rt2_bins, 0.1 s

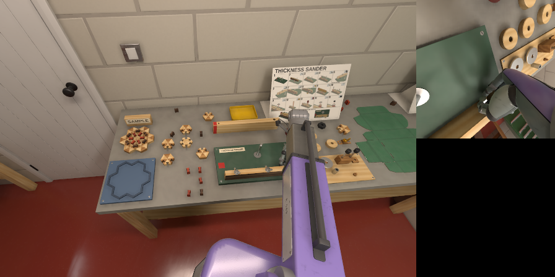R 566 16 46, -73 27 -63, 31 -69 -66, 0, tips 15 34 122, 16 62 122, 6 36 85, -9 31 77, -18 32 69. Base. Camera 27 195 829, 57 20 -80, 33 -94 0

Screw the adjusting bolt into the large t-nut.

0 128 129 128 100 112 128 255 128 129 128 128 127 128 128 127 126 128 128 127 129 128 127 128 128 128
